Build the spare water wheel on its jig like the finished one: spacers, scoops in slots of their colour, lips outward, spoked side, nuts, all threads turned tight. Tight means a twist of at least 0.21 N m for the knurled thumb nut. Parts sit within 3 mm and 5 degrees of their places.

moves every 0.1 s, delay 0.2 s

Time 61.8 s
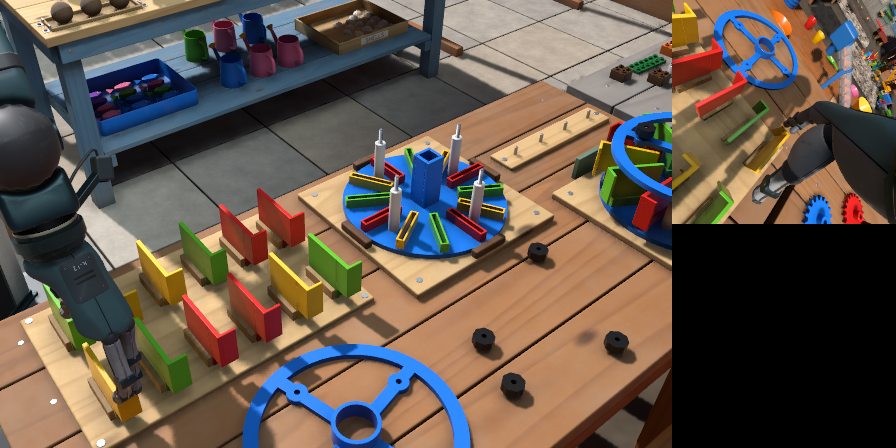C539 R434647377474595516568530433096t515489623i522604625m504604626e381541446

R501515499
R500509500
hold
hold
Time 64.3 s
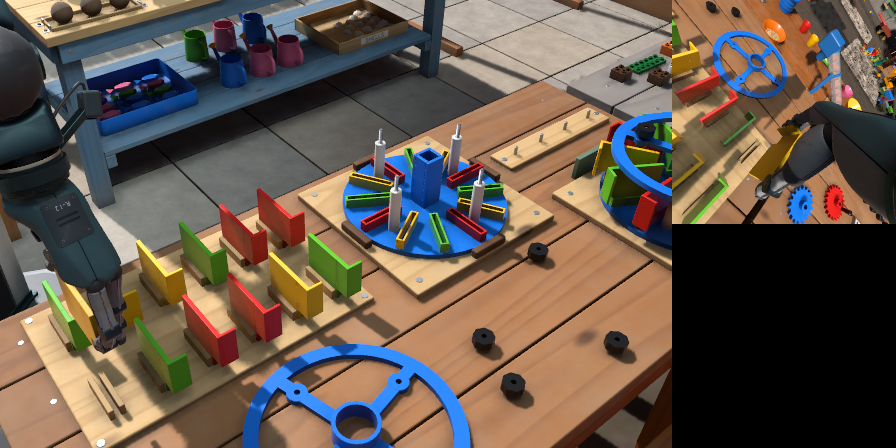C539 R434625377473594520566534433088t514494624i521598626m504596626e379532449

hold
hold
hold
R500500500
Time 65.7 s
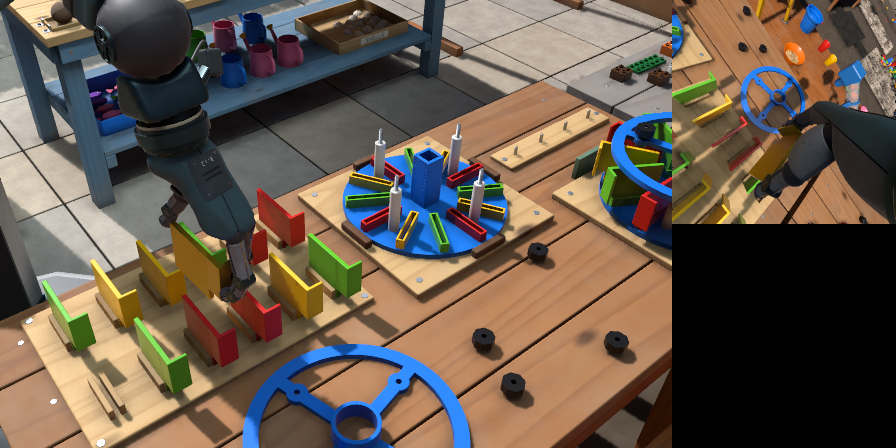C539 R468622392467592520573538443088t515494624i521599626m504596626e404533455

B560504574
B558504570
B552503565
R499500500500500500500 B544503555
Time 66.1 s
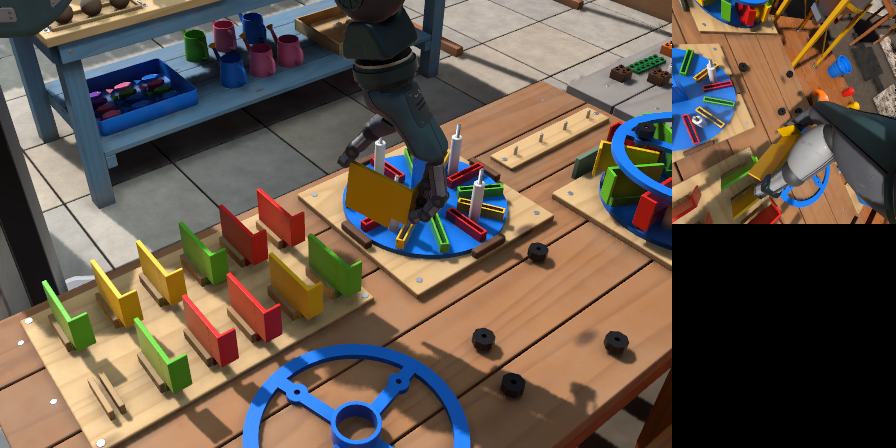C539 R522622428463592512584539462088t515494624i521599626m504596626e448533476

B536502545
B526501532
R499499499 B515501517
hold
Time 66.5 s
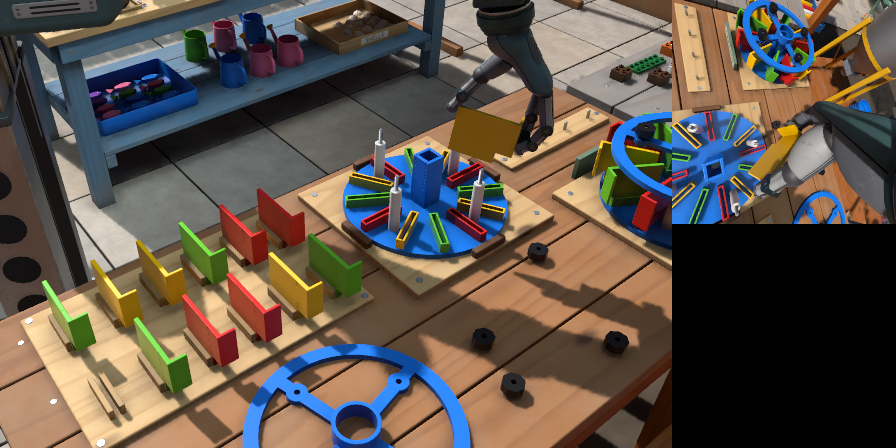C539 R549622455462592506589539475088t516494624i521599626m504596626e466533489

R498498498
hold
hold
hold
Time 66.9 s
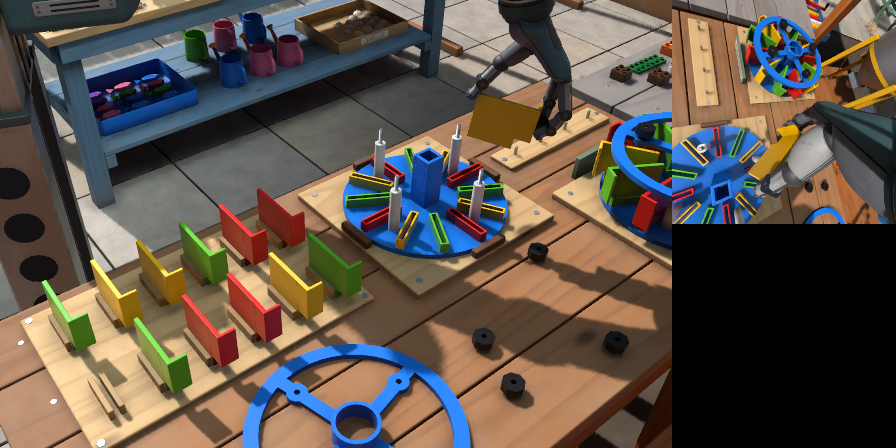C539 R554622461462592505589539478088t516494624i521599626m504596626e470533492

hold
hold
hold
R500515500500500499500
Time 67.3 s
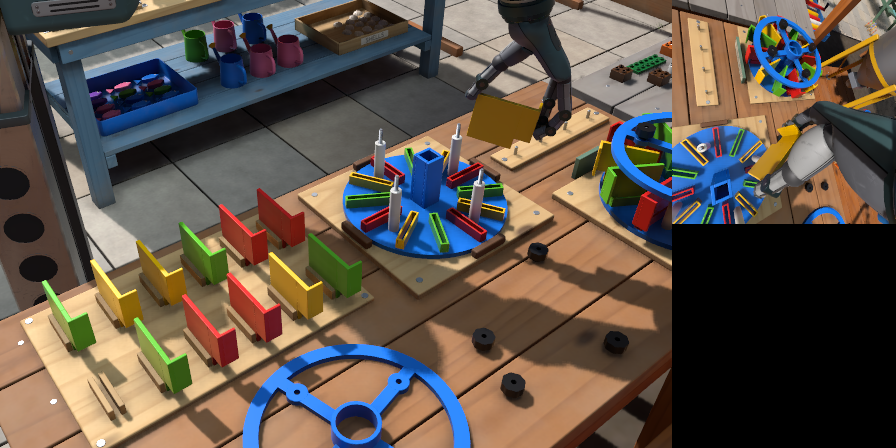C539 R554622461462592505590539478088t516494624i521599626m504596626e470533492

R500531500
R500542500
R501544500t501524502i500491501
R500538500500500499500
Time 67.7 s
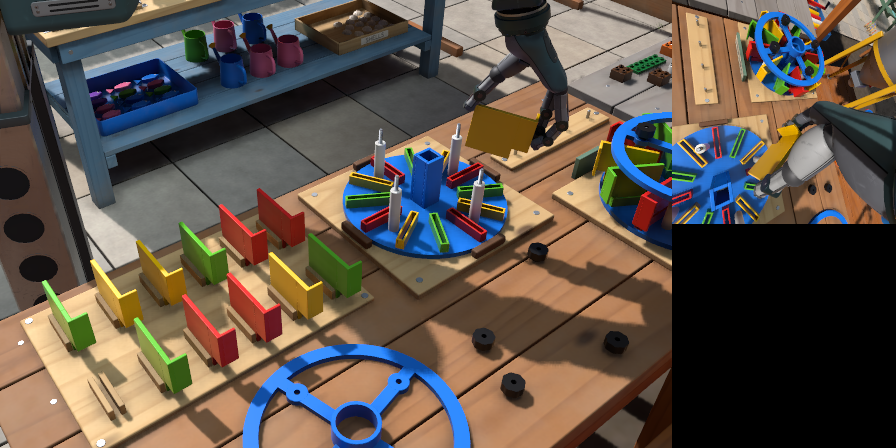C539 R554628461462592505590538478088t516494624i521599626m504596626e471536492

R500529500
R500516500
R500505500
hold
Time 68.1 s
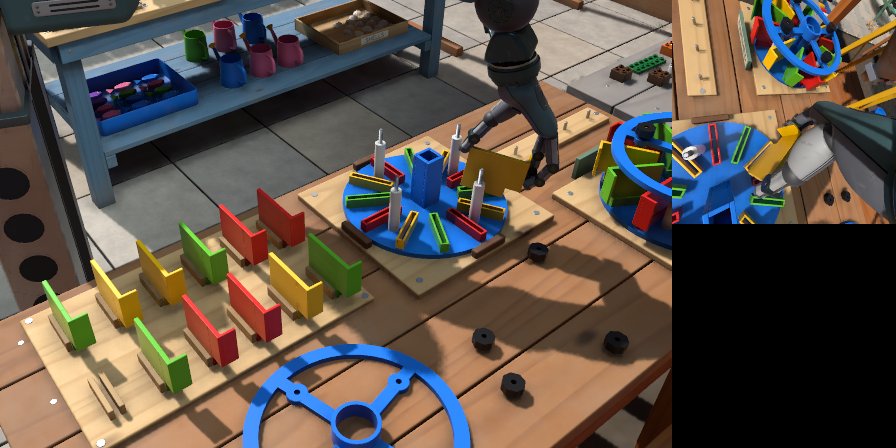C539 R554645461462592505590538477088t515494624i521599626m504596626e474547491

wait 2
R500500500
hold
R500502500
R500505499500501500500
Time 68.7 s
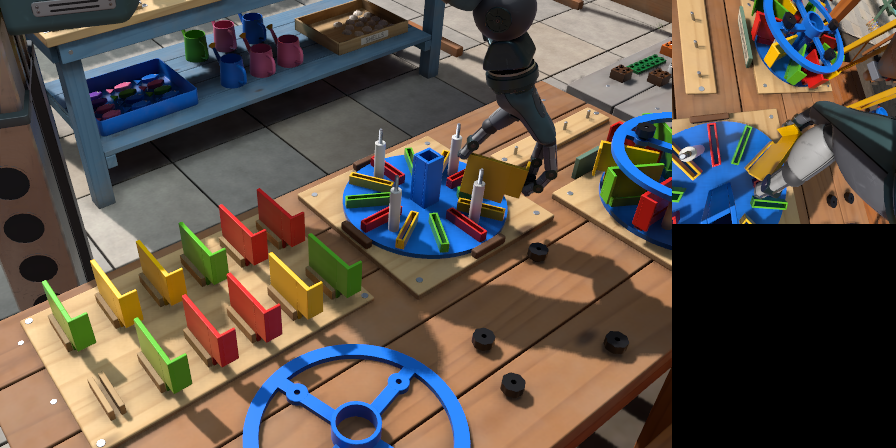C539 R554646461463593505590537477088t515494624i521599626m504596626e474546491

R500506499
R500504499
R500503500
R500503499
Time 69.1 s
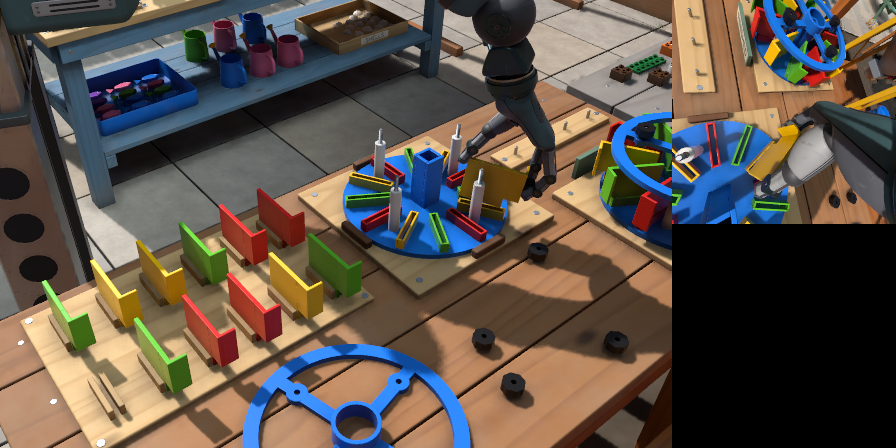C539 R554648461463593505590537477088t515494624i521599626m504596626e474548490

R499502498
R498501497
R498502497t503524502i499492501
R500502499
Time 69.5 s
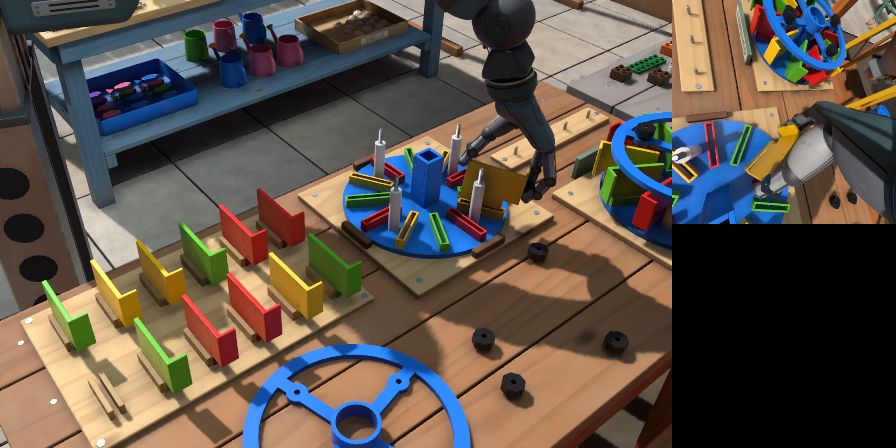C539 R554648460463593505590537477088t515494624i522599626m504596626e474549490

R502501500
R503500500
R504500500
R503501500
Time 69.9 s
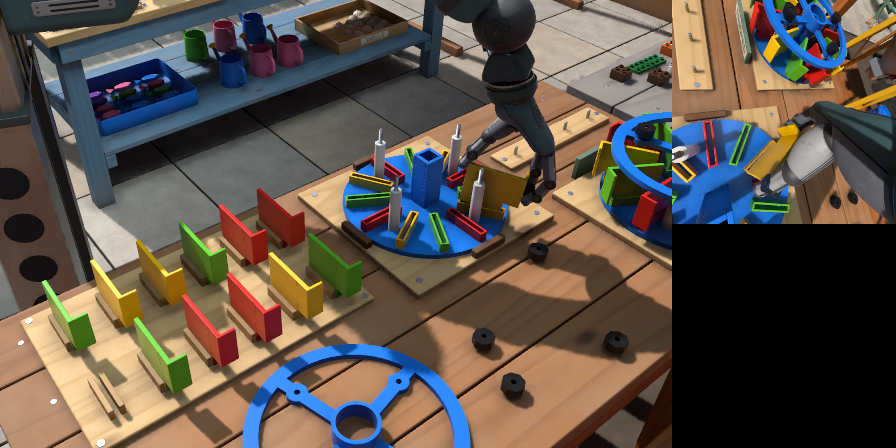C539 R554649460463593505590538477088t516494624i521599626m504596626e474550490

hold
R501501500
R501502500
R501503500500500500500
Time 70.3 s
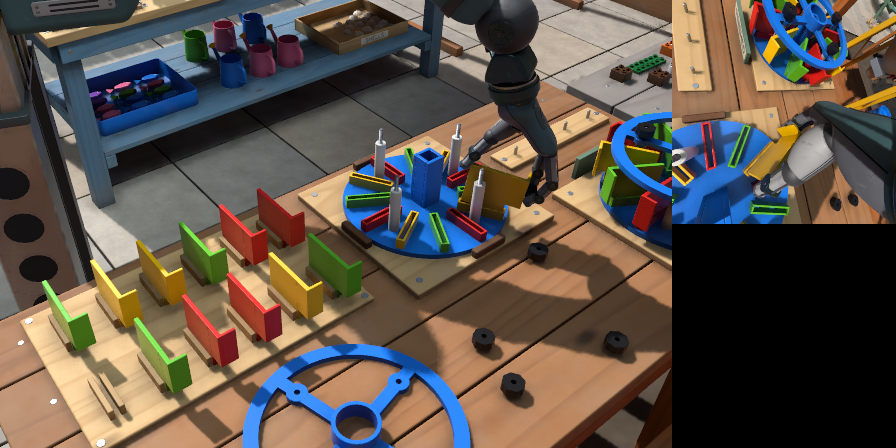C539 R555650460463593505590538477088t516494624i521599626m504596626e474551490

R501503500
R499504501499500498500t501524502
R498505501498500495500
R497505501497500494500
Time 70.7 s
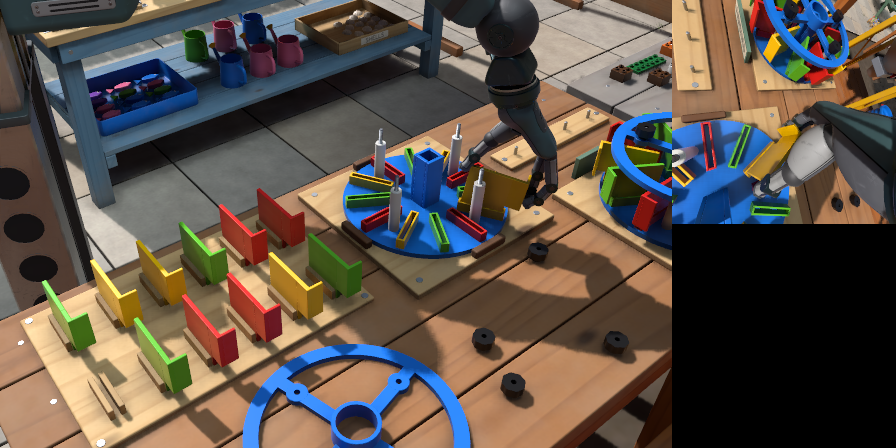C539 R555651460462593505590538477088t516494624i521599626m504596626e474552490

R497503501498500494500
R499502501
hold
hold
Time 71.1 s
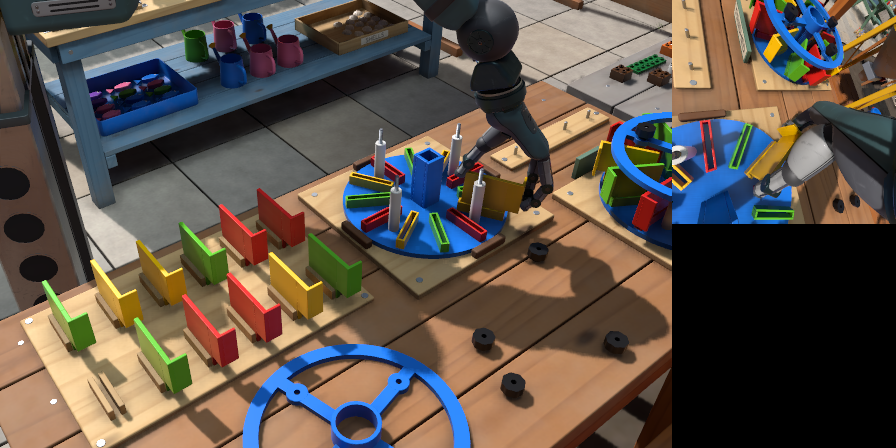C539 R554653460470595503592530475088t516494624i521599626m504596626e474547490

Rt500522502i500493501m500498500
Rt500510502i500497501m500499500
Rt500499500i500501500m500501500
Rt500497500i500502499m500503500
Rt500496499m500505500
Rt500498500
hold
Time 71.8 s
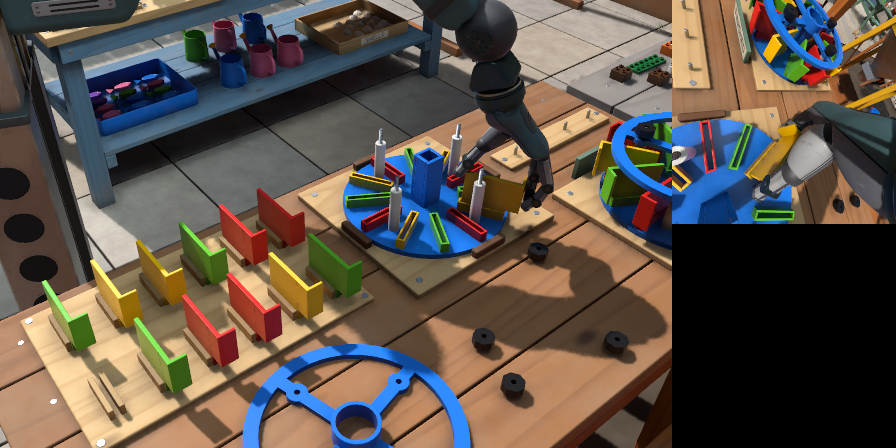C539 R554653460470595503592530475093t515490624i521599626m504597626e473546490

hold
R499500500500500500500i500504499
R499498500t501502501i500505499
R500495500i500505499
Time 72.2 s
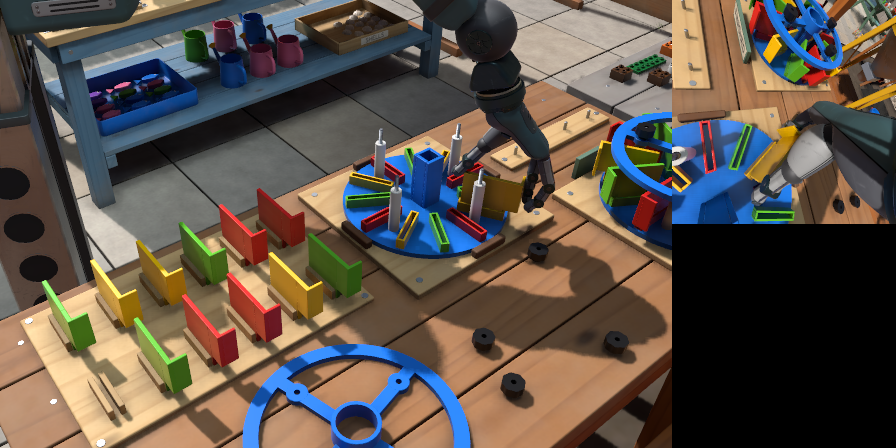C539 R554653460470595502592530475096t515488623i521598627m504600626e474546490

R500484500t500501500i500502499
R500469500m500504500
R497456495t499499500i500501500
R491452488500501500500i500502500
